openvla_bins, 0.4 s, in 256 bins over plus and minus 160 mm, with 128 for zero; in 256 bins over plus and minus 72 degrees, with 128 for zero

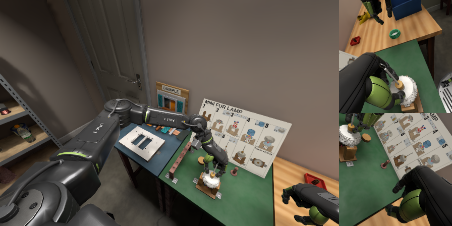R 379 296 367, 0 80 60, -8 -60 80, 15, tips 15 26 124, 15 68 125, 7 44 74, -10 40 66, -22 39 59. L 178 246 491, -10 92 38, -93 -22 30, 13, tips 15 -27 124, 15 -66 126, 6 -43 74, -10 -40 66, -21 -40 59. Base. Camera 633, 0 -79 -61

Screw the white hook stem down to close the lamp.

128 128 128 128 128 128 38 128 128 128 128 128 128 128 128 128 128 128 128 128 128 128 128 129 129 128 128 128 11 128 124 128 128 132 128 128 128 128 128 128 128 128 128 128 128 128 128
